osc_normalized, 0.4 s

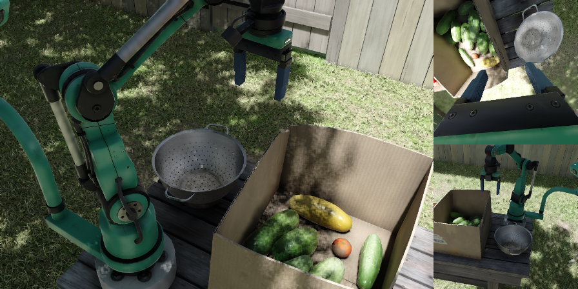R 216 -119 340, 0 1 -100, 6 100 1, 64. Camera -300 -374 689, 64 42 -64, 55 -84 0

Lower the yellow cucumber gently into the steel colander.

[0.144, -0.275, -0.378, 0.066, 0.009, -0.718, -0.68]
